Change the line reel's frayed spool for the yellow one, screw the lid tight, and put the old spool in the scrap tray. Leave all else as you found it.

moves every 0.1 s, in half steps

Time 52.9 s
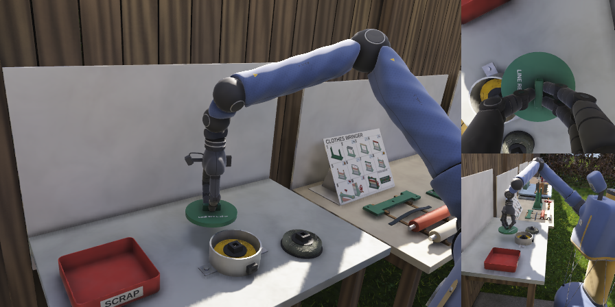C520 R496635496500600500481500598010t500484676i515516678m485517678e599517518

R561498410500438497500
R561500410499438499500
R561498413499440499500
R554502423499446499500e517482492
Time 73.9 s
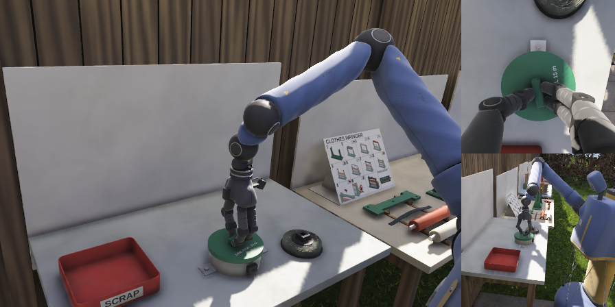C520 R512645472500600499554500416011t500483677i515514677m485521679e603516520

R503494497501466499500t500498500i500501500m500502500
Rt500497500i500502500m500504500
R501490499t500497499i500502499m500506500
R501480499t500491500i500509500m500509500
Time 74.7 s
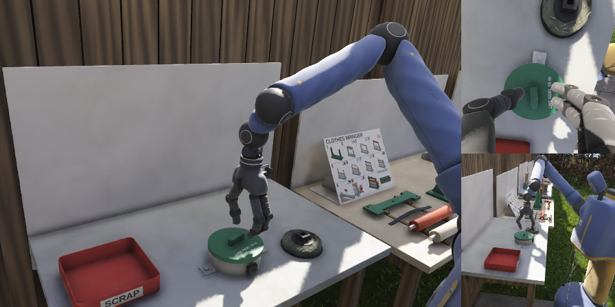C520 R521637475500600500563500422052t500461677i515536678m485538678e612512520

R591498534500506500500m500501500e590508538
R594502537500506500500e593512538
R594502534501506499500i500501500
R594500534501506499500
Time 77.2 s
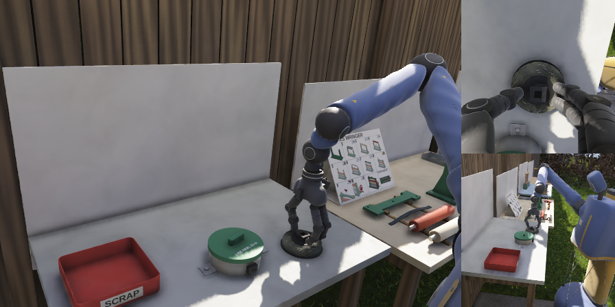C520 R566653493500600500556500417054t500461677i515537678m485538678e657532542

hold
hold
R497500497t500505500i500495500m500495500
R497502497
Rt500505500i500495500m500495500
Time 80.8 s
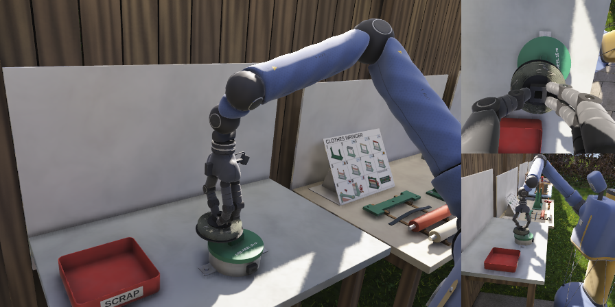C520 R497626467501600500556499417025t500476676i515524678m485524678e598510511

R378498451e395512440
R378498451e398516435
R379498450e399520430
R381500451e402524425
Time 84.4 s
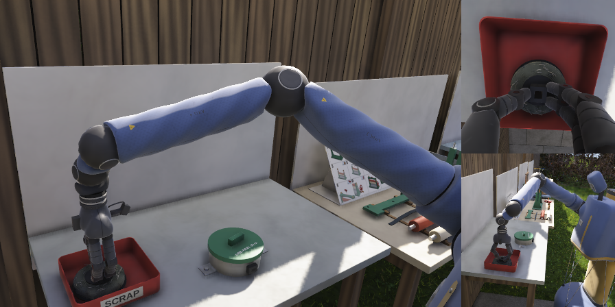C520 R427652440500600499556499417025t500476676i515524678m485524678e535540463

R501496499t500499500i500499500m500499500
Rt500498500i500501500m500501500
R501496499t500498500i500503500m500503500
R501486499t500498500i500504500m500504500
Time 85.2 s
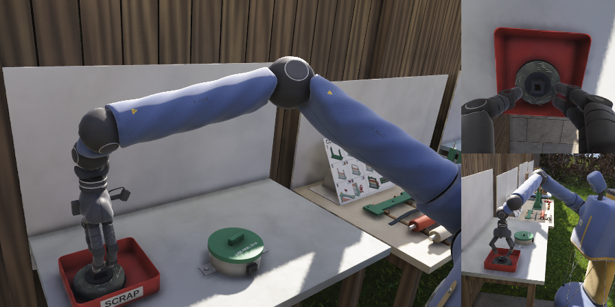C520 R427640440499600500558501418067t500454677i515544678m485544679e537534462

R537414506505472520500i500515500e570422546
R555430511509458530500
R566452511514450537500
R571464510518448538500
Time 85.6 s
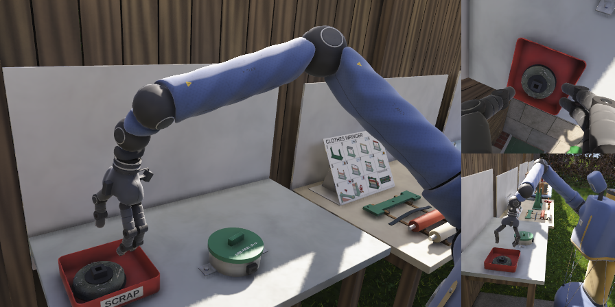C520 R439628442475597505578523441087t500444677i515554678m485554678e557517477

R569466508521448539500m500501500
R569466505526448536500
R569466505529450536500e600450548
R568468507533452535500e596454538
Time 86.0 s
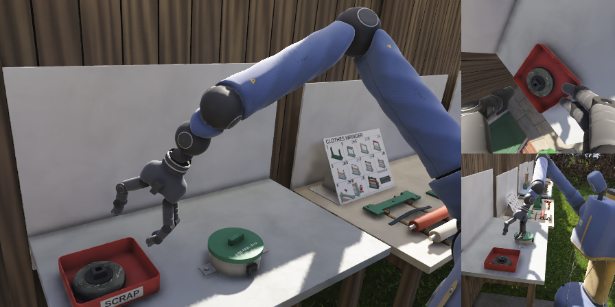C520 R452620444447585509582553480087t500444677i515554678m485554678e579505490

R568468510536456535500e590464535
R566470508539460535500e580472528
R562472510540462533500e572478525
R554476507538470528500
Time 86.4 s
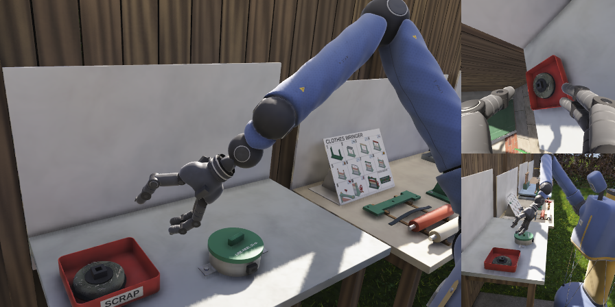C520 R466614447425565512566572521087t500444677i515554678m485554678e597497495

R542480504531478520500
R527486502521486513500
R517490500514492509500
R508494500507496504500
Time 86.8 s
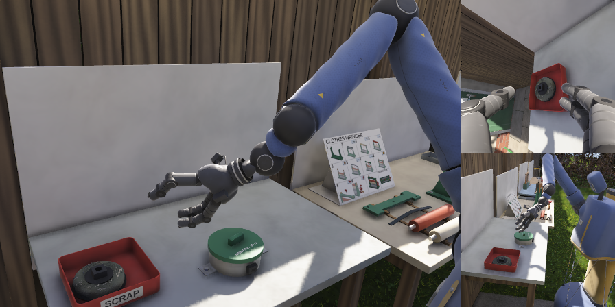C520 R471611448418556513557573538087t500444677i515554678m485554678e604495497

R503496497
R500498497
hold
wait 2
R499498496
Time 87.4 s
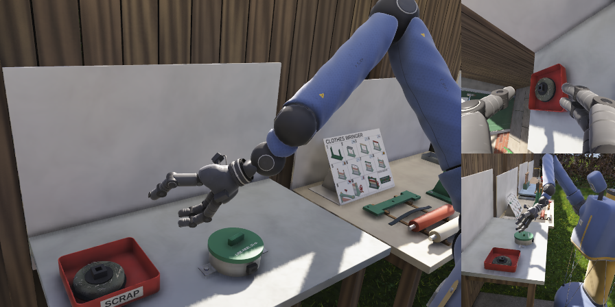C520 R471611448418556513556573538087t500444677i515554678m485554678e604495497

hold
hold
hold
hold
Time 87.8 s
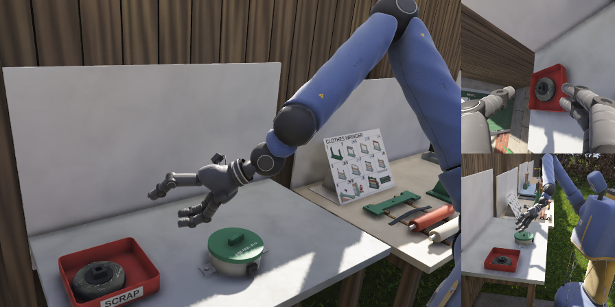C520 R471611448418556513556573538087t500444677i515554678m485554678e604495497

hold
hold
hold
hold
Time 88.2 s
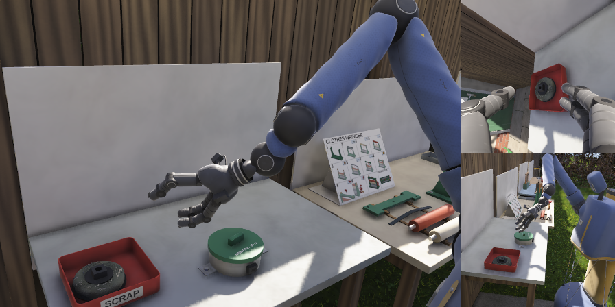C520 R471611448418556513556573538087t500444677i515554678m485554678e604495497

done
